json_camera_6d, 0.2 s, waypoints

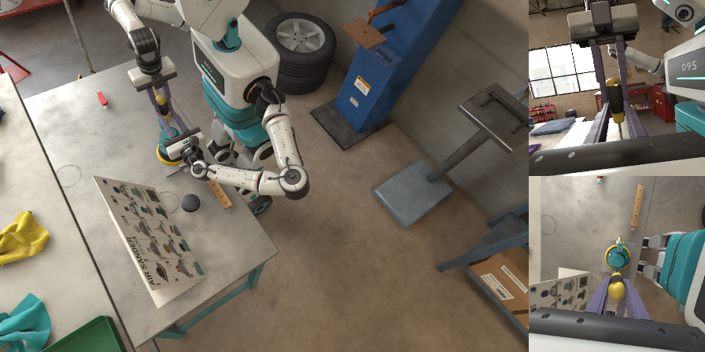R -343 -239 1075, -8 47 88, 82 -47 33, 33. L -341 -219 1098, -55 -78 29, 83 -46 32, 32. Base. Camera 1203, 8 -46 -88
{"right": {"position": [-0.343, -0.239, 1.075], "rotation": [-0.568, -0.747, 0.344, 0.819, -0.472, 0.327], "gripper": 0.033}, "left": {"position": [-0.341, -0.219, 1.098], "rotation": [0.119, -0.418, -0.901, 0.825, -0.463, 0.324], "gripper": 0.032}, "base": [0.000, 0.000, 0.000]}

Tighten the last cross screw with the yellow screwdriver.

{"right": {"position": [-0.343, -0.244, 1.067], "rotation": [-0.569, -0.746, 0.346, 0.818, -0.470, 0.331], "gripper": 0.050}, "left": {"position": [-0.341, -0.219, 1.098], "rotation": [0.117, -0.415, -0.902, 0.825, -0.465, 0.321], "gripper": 0.000}, "base": [0.000, 0.000, 0.000]}
